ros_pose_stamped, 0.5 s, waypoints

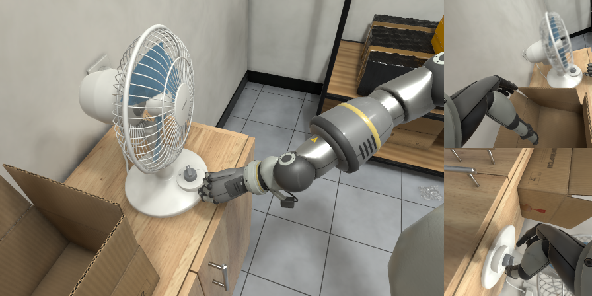R 577 129 72, 80 16 -58, -20 98 0, 27, tips 12 12 104, 13 66 105, 5 37 56, -8 34 50, -18 34 45. L 463 412 382, 0 0 -100, -100 0 0, 81, tips 13 10 103, 18 -89 104, 3 -90 105, -11 -90 102, -24 -88 86. Camera 211 236 627, 62 -23 -75, -40 -91 -5
right_pose: {position: {x: 0.5767, y: 0.1294, z: 0.0723}, orientation: {x: -0.091, y: 0.885, z: 0.044, w: 0.454}}
right_gripper: {position: 0.0272}
right_thumb: {thumb_x: 0.0118, thumb_y: 0.0118, thumb_z: 0.1041}
right_index: {index_x: 0.0128, index_y: 0.0659, index_z: 0.1049}
right_middle: {middle_x: 0.0054, middle_y: 0.0374, middle_z: 0.0563}
right_ring: {ring_x: -0.0084, ring_y: 0.0337, ring_z: 0.0501}
right_little: {little_x: -0.0183, little_y: 0.0340, little_z: 0.0445}
left_pose: {position: {x: 0.4633, y: 0.4115, z: 0.3815}, orientation: {x: 0.707, y: -0.707, z: 0.000, w: 0.000}}
left_gripper: {position: 0.0806}
left_thumb: {thumb_x: 0.0126, thumb_y: 0.0103, thumb_z: 0.1033}
left_index: {index_x: 0.0178, index_y: -0.0890, index_z: 0.1043}
left_middle: {middle_x: 0.0034, middle_y: -0.0895, middle_z: 0.1053}
left_ring: {ring_x: -0.0106, ring_y: -0.0901, ring_z: 0.1021}
left_little: {little_x: -0.0236, little_y: -0.0879, little_z: 0.0857}

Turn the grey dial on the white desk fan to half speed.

right_pose: {position: {x: 0.5485, y: 0.1042, z: 0.0862}, orientation: {x: -0.091, y: 0.885, z: 0.044, w: 0.454}}
right_gripper: {position: 0.0523}
right_thumb: {thumb_x: 0.0128, thumb_y: -0.0041, thumb_z: 0.1044}
right_index: {index_x: 0.0128, index_y: 0.0846, index_z: 0.1053}
right_middle: {middle_x: 0.0054, middle_y: 0.0365, middle_z: 0.0617}
right_ring: {ring_x: -0.0084, ring_y: 0.0345, ring_z: 0.0541}
right_little: {little_x: -0.0183, little_y: 0.0332, little_z: 0.0487}
left_pose: {position: {x: 0.4635, y: 0.4115, z: 0.3813}, orientation: {x: 0.707, y: -0.707, z: 0.000, w: 0.000}}
